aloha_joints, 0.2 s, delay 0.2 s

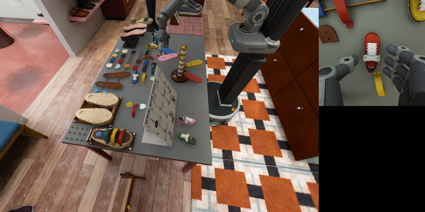R joints -1 57 -14 82 4 50 73, 690 -87 83, 0 0 -100, -26 -97 0, 59, tips 0 -42 176, 30 40 178, 0 40 178, -30 40 178. Torso joints 826. Base. Camera 616 1067 858, 6 -54 -84, -100 -8 -1
[-0.018, 0.995, -0.236, 1.426, 0.064, 0.879, 1.271, 0.39, 0.000, -0.042, 0.176, 0.030, 0.040, 0.178, 0.000, 0.040, 0.178, -0.030, 0.040, 0.178, 0.826, 0.000, 0.000, 0.000]

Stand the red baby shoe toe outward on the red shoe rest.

[-0.018, 1.065, -0.231, 1.405, 0.090, 0.821, 1.287, 0.38, 0.000, -0.040, 0.176, 0.030, 0.038, 0.178, 0.000, 0.038, 0.178, -0.030, 0.038, 0.178, 0.826, 0.000, 0.000, 0.000]
